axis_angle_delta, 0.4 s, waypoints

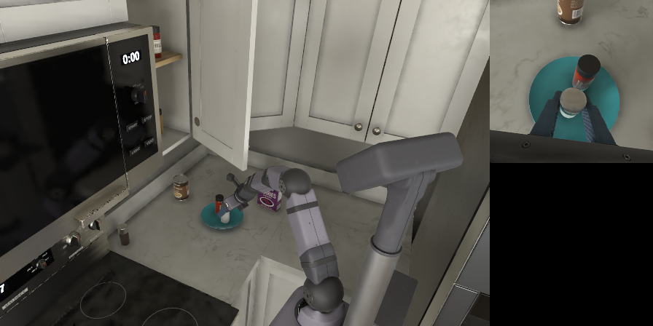R 607 -263 50, 56 -10 -82, -17 -99 1, 36. Camera -100 659 996, 48 -71 -51, -81 -58 5

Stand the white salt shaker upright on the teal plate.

position: 0.0 0.0 0.1; gripper: 5.7
